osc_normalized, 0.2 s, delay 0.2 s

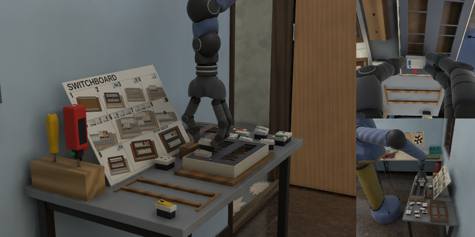R 686 -212 94, -1 0 -100, -100 8 1, 39, tips 0 -32 176, 15 30 178, -15 30 178. Camera 136 995 467, 46 -86 -23, -88 -47 -2

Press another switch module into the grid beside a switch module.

[-0.001, 0.007, -0.058, 0.000, 0.000, 0.000, 0.67, 0.000, 0.000, 0.000, 0.000, 0.000, 0.000, 0.000, 0.000, 0.000]
